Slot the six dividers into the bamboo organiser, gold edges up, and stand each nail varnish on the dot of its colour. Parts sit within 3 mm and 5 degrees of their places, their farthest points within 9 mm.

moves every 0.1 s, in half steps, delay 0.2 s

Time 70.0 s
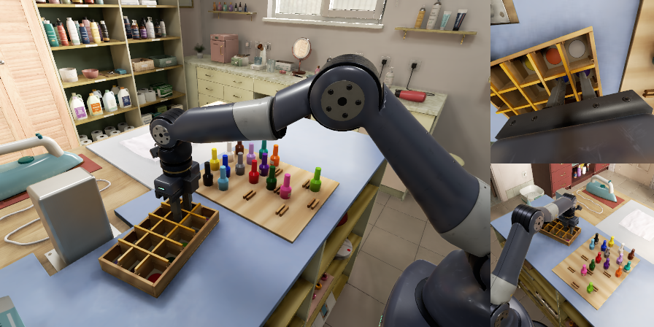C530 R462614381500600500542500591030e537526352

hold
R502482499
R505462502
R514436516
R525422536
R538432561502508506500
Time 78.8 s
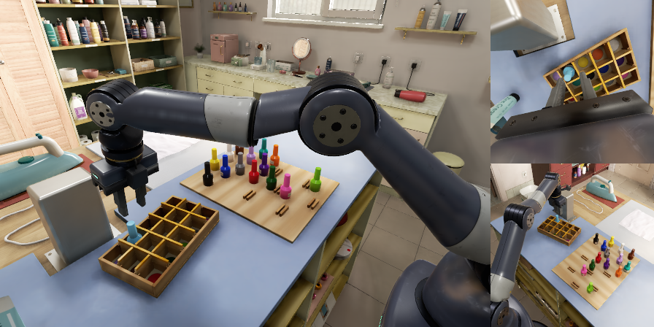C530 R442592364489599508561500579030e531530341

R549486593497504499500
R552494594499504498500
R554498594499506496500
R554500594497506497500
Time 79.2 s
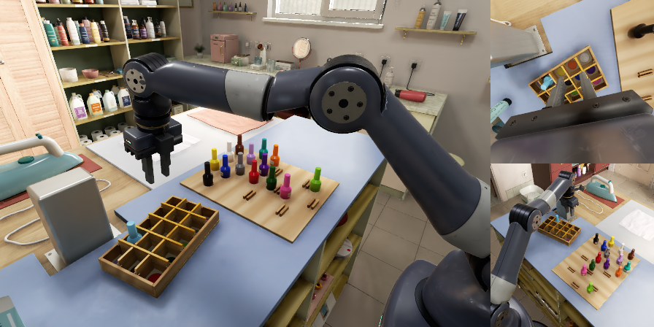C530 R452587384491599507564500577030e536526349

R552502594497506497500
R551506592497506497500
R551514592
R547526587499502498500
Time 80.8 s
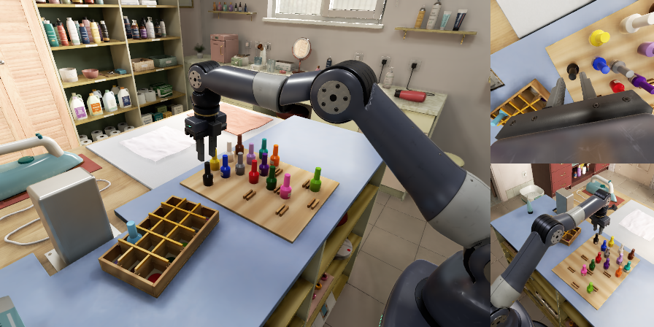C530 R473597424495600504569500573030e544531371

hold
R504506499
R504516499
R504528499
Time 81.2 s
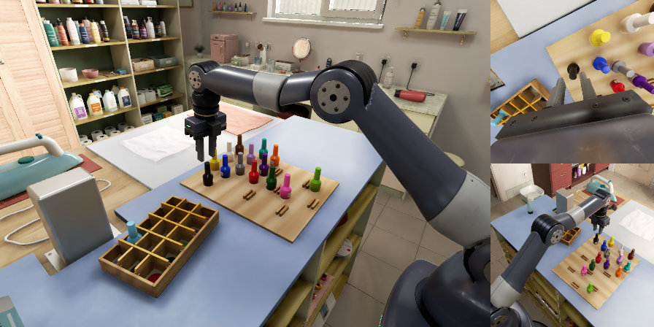C530 R473597424495600504569500573030e544531371

R504534499
R504530499
R503520501502498499500
hold
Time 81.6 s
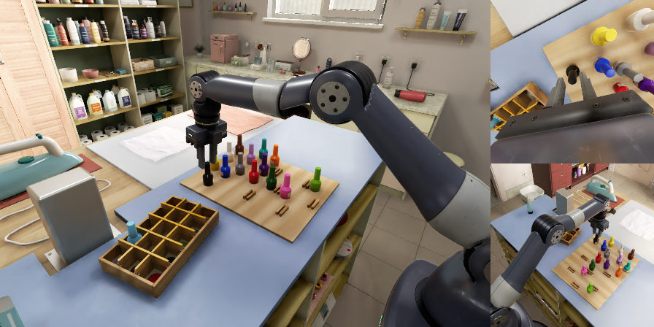C530 R473604424495600504569500573030e544532371

R502500499500500500500
R502498499500500500470
hold
hold
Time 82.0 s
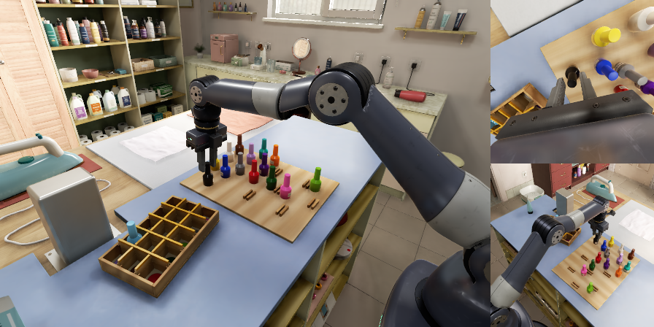C530 R473606424495600505568500573030e543532371

hold
hold
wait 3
R502482499
R501464497
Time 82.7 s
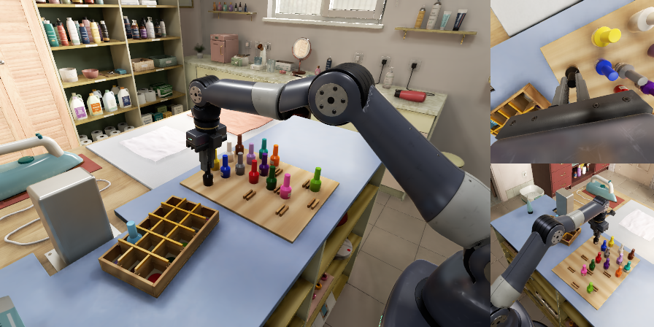C530 R473606424495600505568500573015e543532371

R499438485
R494420470
R486420448
R479434427
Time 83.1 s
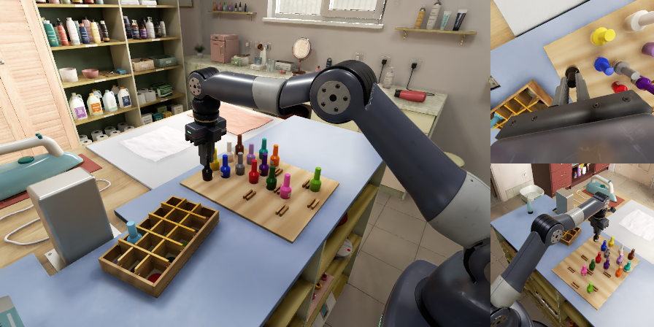C530 R473599423495600505568500573015e544530370

R476456411
R476472405
R472484402
R472492400
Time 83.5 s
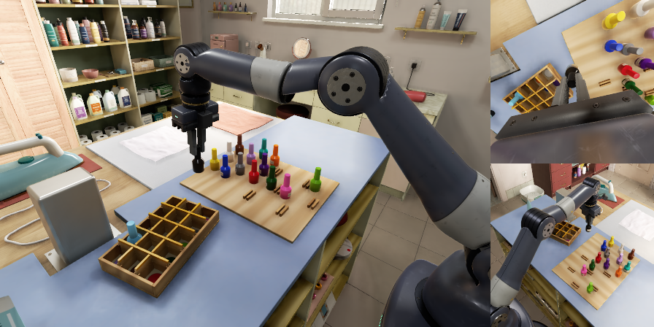C530 R468585408495600505568499573015e544524362

R472498400
R474498401
R473500404
R476502411
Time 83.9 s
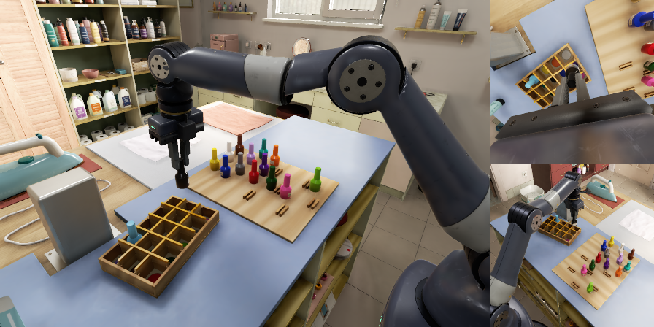C530 R461583386495600505568499573015e543519351

R483504434
R490504459
R499502484
hold
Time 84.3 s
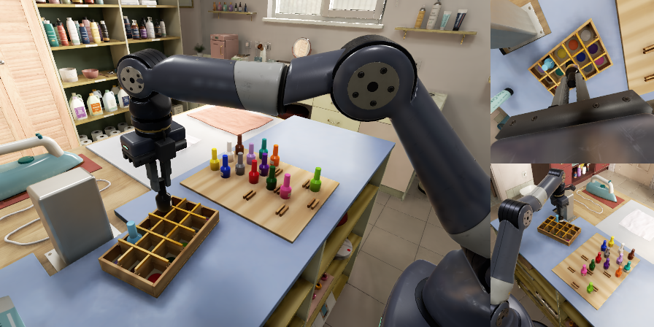C530 R455584367495600505568499573015e540519342

hold
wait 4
R505498502
hold
hold
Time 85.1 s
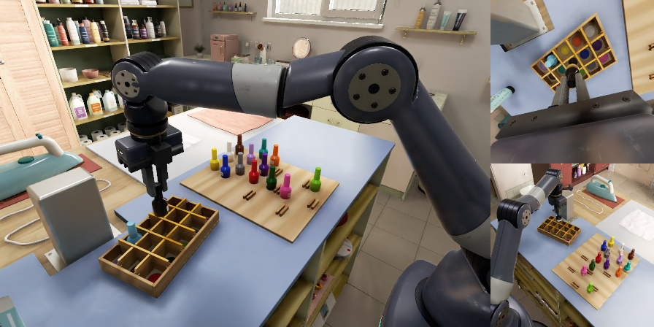C530 R455584365495600505568500573015e540519342

hold
R502514499
R502534499
R502560499
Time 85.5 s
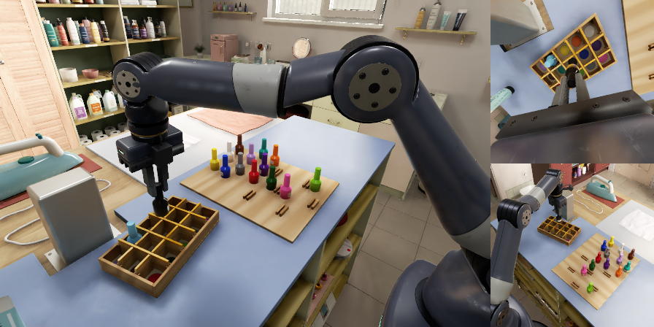C530 R455584365495600505568500573015e540519342

R504576499
R504572499
R502552499501502502500
R503532501
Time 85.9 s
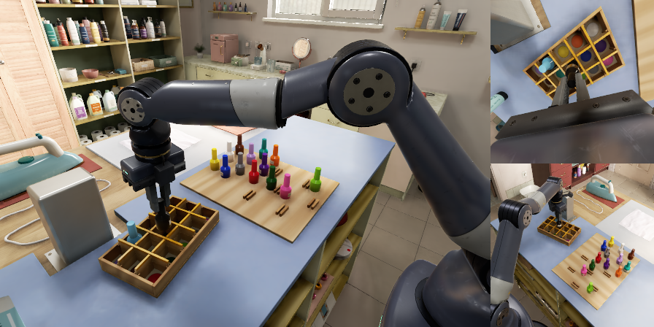C530 R455597365495600505568500573015e539521342

R504520501500500500515
R504508501
hold
hold
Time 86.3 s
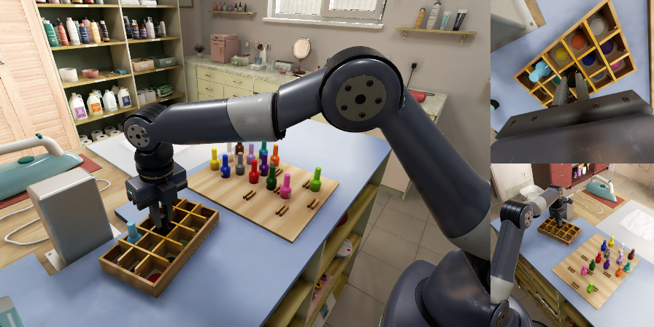C530 R455606365495600505569500573018e537522342

hold
hold
R503480501
R503460503
R510434518
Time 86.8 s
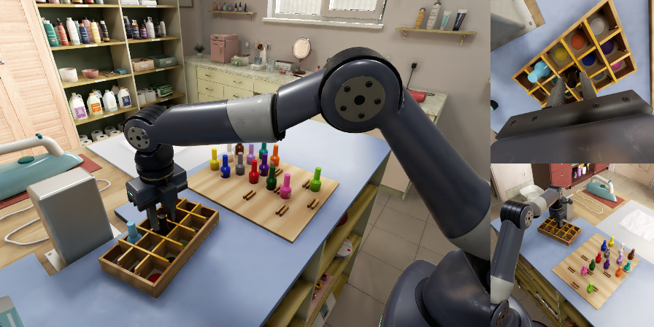C530 R455606365495600505568500573030e537522342

R521420537
R532428563
R540452584
R544474597
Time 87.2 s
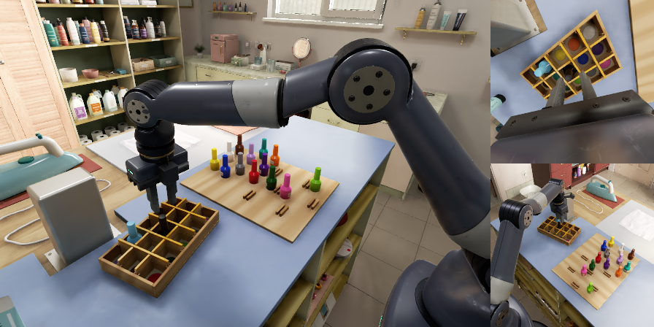C530 R457594369495600505568500573030e540519343

R545488601
R546496603
R546498603
R548500602
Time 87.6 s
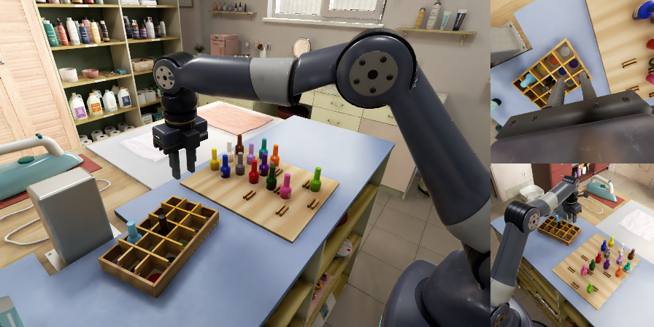C530 R465587389495600505569500573030e546517352

R547504600
R545506601
R545512601
R543524593
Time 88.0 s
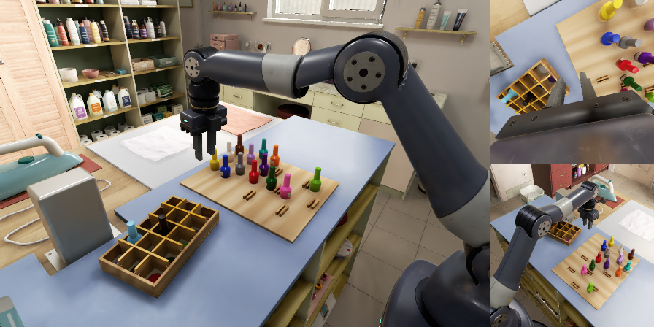C530 R475587411495600505568500573030e549519362

R539534582
R525536555
R514532527
R505520507
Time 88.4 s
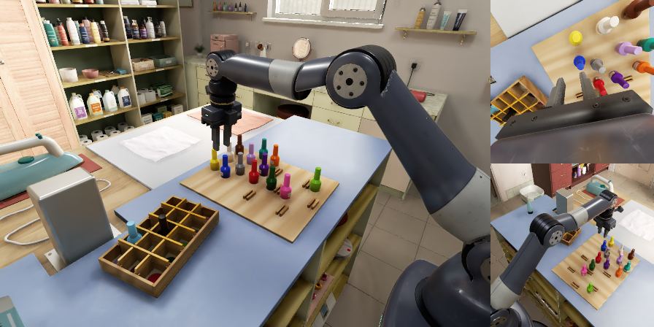C530 R484593432495600505568500573030e551526374

R503506501
hold
hold
hold
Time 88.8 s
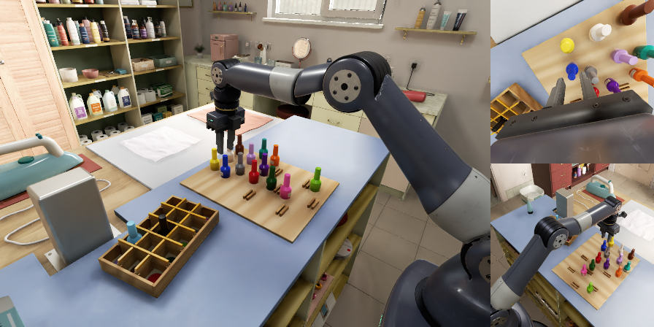C530 R486597436495600505568500573030e551528376

R501498497498500501500
R501502497
R501510497
R501520497
R501532497
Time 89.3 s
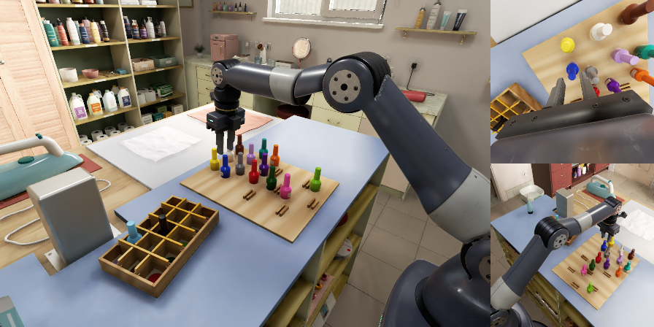C530 R486598436495600504569500573030e551528376

R502534499
R502526499
R502512499
R504504499
